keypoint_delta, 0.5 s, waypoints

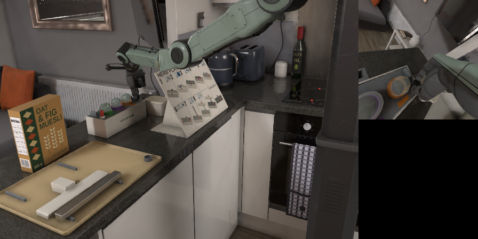R -224 486 1580, 8 100 3, 5 -4 100, 9, tips 21 37 148, 21 75 150, 9 54 75, -14 52 67. Base. Camera 603, -1 37 93, 100 4 0

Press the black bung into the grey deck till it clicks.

R500518499499500510498501493t507545478i509454475m500500500r500500500 B500500500
